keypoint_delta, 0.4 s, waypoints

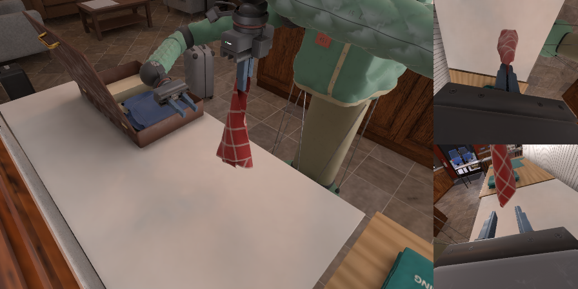R -85 493 711, 66 25 -71, -73 1 -68, 39. L 65 296 534, 0 100 0, 73 0 69, 2. Base. Camera 736, 1 67 74, 100 -1 0

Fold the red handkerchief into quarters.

R501502499500497500500497500 L500500500504500503498500497 B500500500
